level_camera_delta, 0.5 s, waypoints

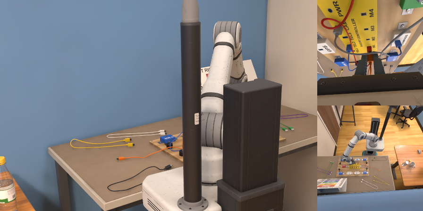R 229 655 1813, -47 83 -30, 51 -2 -86, 14. Base. Camera 1576, -1 29 96, 100 3 0

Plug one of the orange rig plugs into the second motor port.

R502528503503498501486
